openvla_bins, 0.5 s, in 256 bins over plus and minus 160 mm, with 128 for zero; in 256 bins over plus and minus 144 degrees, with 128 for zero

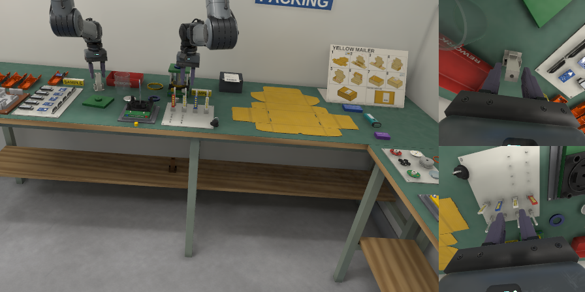R -138 -278 1514, -8 85 51, -100 -7 -5, 30. L -589 -345 1699, -8 86 51, -88 18 -45, 42. Base. Camera 1501, 9 -85 -51

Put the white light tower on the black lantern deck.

128 128 128 128 128 128 81 128 130 129 128 128 128 0 128 128 128
